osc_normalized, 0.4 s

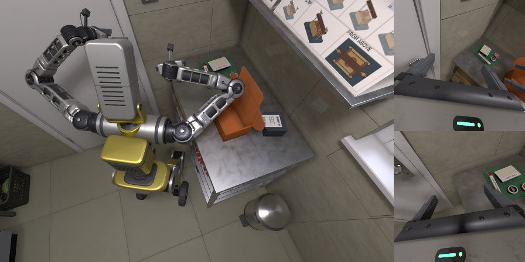R 397 -101 279, 80 21 -56, 31 -95 8, 110. L 458 170 366, 77 -44 -47, -48 -88 5, 110. Base. Camera -307 -332 933, 47 7 -88, 14 -99 0

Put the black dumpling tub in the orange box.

[0.001, 0.006, 0.000, 0.000, 0.000, 0.000, -1.00, -0.002, 0.003, 0.000, 0.000, 0.000, 0.000, -1.00, 0.011, 0.000, -0.155]
